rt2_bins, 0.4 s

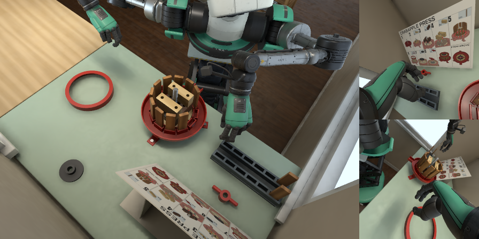R 271 -430 192, 0 0 -100, 51 86 0, 21, tips 15 28 124, 23 64 125, 6 65 126, -10 40 66, -22 39 60. L 600 28 220, 3 -6 -100, -98 -18 -2, 25, tips 15 -27 124, 23 -67 125, 6 -67 125, -10 -40 66, -21 -39 59. Base. Camera 975 -90 895, -50 -3 -87, -16 99 6

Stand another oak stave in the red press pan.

0 128 128 128 128 128 128 199 128 128 128 128 128 128 128 128 128 128 128 128 128 128 128 170 208 123 156 134 55 190 128 128 128 128 128 128 128 128 128 128 128 128 128 128 128 128 128 128
